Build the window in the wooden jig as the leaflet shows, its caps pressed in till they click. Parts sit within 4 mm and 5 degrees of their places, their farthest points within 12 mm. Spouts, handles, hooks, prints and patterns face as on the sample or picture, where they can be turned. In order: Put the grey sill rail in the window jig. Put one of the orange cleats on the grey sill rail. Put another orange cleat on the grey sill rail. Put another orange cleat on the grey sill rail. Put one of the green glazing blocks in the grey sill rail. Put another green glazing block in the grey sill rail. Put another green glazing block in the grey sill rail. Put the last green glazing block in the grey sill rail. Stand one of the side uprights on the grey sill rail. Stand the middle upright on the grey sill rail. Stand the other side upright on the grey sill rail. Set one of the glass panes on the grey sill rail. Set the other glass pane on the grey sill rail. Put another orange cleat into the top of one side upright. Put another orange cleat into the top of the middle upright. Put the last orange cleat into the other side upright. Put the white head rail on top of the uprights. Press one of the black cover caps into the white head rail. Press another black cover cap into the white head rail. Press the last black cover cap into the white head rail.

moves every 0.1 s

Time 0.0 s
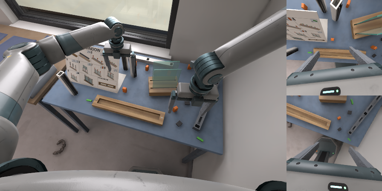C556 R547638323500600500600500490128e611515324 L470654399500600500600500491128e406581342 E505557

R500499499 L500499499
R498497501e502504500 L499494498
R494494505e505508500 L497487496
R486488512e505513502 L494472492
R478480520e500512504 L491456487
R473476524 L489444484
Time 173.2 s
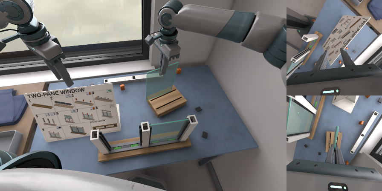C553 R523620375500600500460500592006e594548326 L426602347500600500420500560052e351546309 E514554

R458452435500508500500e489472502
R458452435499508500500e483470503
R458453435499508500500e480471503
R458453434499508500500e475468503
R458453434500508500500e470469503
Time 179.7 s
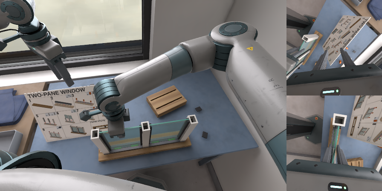C553 R478642310500600500485500599020e557554332 L426602347500600500420500560052e351546309 E514554

hold
R500492499 L499504505500500500493
R500485499 L498511513500499500500
R501476499 L494523527500497500500
R502471499 L492534540501494500500
R507468502 L488544553501489500500
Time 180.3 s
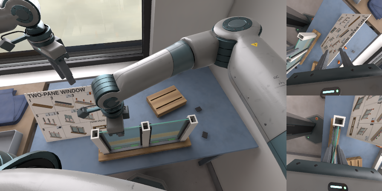C553 R478637310500600500485500599020e558550332 L425608354500600499418501558045e352548311 E514554

R514468506 L487550560501485500500
R530470515 L486554560501483500500
R546473524 L488556557501483501500e517516524
R561476533 L489561551501482501500e518516524
R570479537e576483488 L491565545501482501500
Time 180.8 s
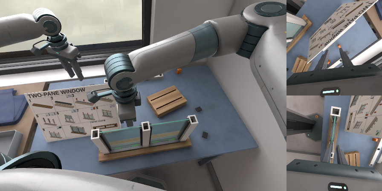C553 R490626316500600500485500599020e573542331 L420629377500600499408501539045e359554319 E514554

R574483539e578485483 L492571537502482501500
R575484540 L493575531502482501500
R575486540 L494580523502482500500
R575486541 L496581516502483500500
R575487541 L498577509501486500500
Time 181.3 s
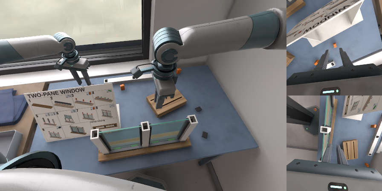C553 R519619332500600500485500599020e602537322 L417659389500600499401500516045e366564327 E514554

R576488541 L499569504501490500500
R576488540e553497469 L500554501501494500500
R576488540e546496470 L500539500
R576487540e542496470 L501524499
R576487541e535497473 L501514498
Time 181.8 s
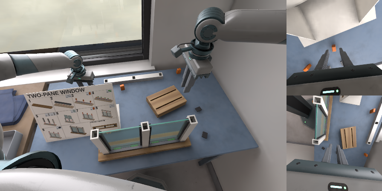C553 R548615349499600499485501599020e623536310 L416680391500600499400500507045e371574330 E514554

R576487541 L500506499
R575487540 L500503499
R569489537
R560490532
R546492524
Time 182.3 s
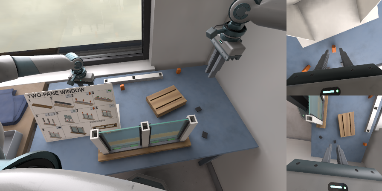C553 R576610364499600499485501599020e633536301 L416682391500600500400500507045e371575330 E514554

R533494517
R521496510
R513497506
hold
R504498501
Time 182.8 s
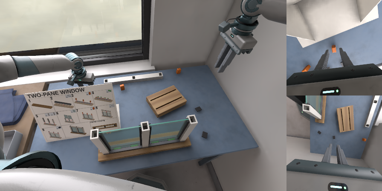C553 R585609369500600500485500599020e635536300 L416682391500600500400500507045e371575330 E514554

L501498499
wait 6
L500498499
hold
hold
L500504499
L501510499
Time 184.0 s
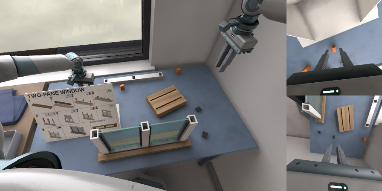C553 R586609370500600500485500599020e635536300 L416682391500600500400500507045e371575330 E514554

L502518500
L502522500e512511507
L501521500e512510507
L501517499
L500510499
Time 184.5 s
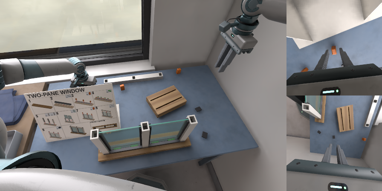C553 R586609370500600500485500599020e635536300 L416690391500600500400500507045e374578331 E514554

hold
hold
L501499499501500500460
L501499499500500500460
L501499499500500500460
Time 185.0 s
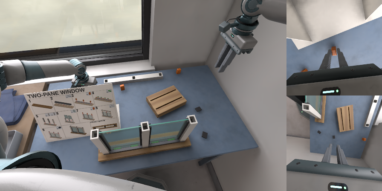C553 R586609370500600500485500599020e635536300 L416692391500600500400500507018e374579331 E514554

hold
hold
hold
L501491499
L504483499
L516472502
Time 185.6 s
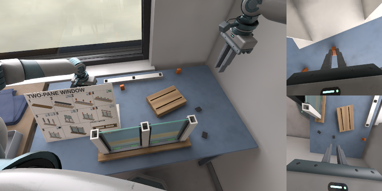C553 R586609370500600500485500599020e635536300 L417689391500600500400500507018e374578331 E514554

L531465504
L550461506500499501500
L565458507
L575459506500498500500e535491531
L579460504500497500500
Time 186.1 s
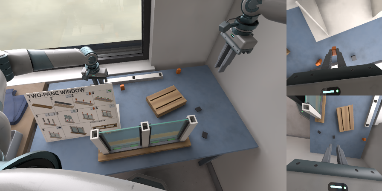C553 R586609370500600500485500599020e635536300 L438675394500600500400500505018e380575337 E514554

L580462501500497500500
R500499498 L581463497500496500500
L581464493500496500500
L581465489500496500500
L581465484500496500500e552492526
